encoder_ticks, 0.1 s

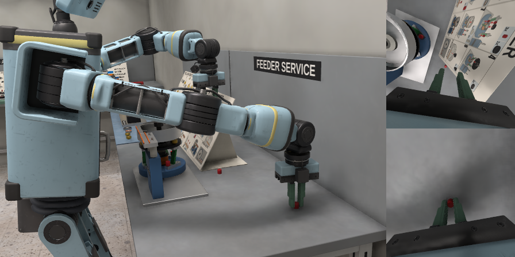R joints 83 24 -96 39 -89 73 -68, 597 -309 18, -1 0 -100, 99 -11 -1, 15. L joints 115 25 -107 89 106 -81 -21, 482 115 245, 0 0 -100, 99 15 0, 31. Torso joints 515. Base. Camera 101 -1165 494, 23 94 -24, 97 -25 -6
2991,2322,960,2496,1030,2874,1274,15,3361,2332,829,3062,3258,1126,1808,31,515,0,0,2048

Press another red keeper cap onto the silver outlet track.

3001,2339,958,2535,1027,2881,1301,0,3348,2315,828,3058,3250,1136,1820,31,515,0,0,2048
